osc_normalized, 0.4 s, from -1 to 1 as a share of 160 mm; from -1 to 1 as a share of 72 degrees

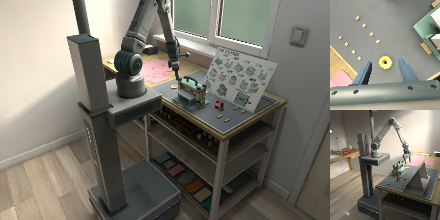R 487 120 107, 19 -1 -98, -60 -79 -11, 59. Base. Camera -490 -985 738, 53 67 -52, 78 -62 -2

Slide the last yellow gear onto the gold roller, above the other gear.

[-0.042, 0.106, -0.191, -0.120, -0.059, 0.063, -0.07, 0.000, 0.000, 0.000]
